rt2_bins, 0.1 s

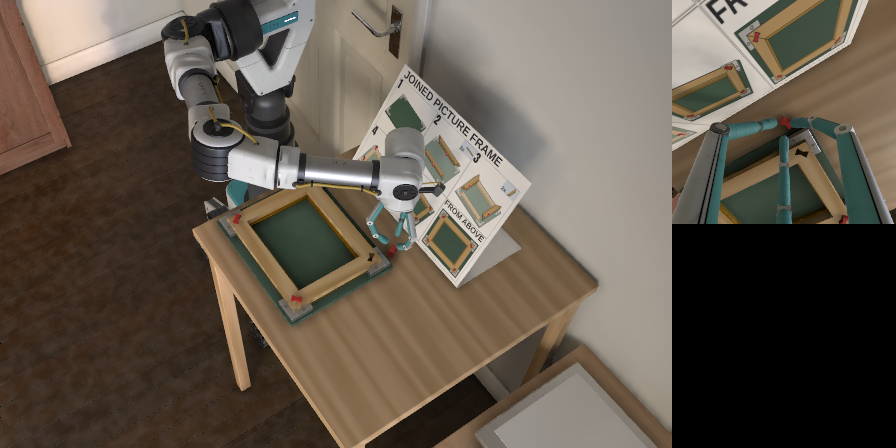R 594 2 901, 0 0 -100, 53 -85 0, 24, tips 0 -19 200, 16 9 200, -15 9 200. Base. Camera 1371 -647 2322, -50 32 -81, 53 85 1

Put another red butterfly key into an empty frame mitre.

0 128 128 123 128 128 126 219 128 128 128 128 128 128 128 128 128 128 128 128
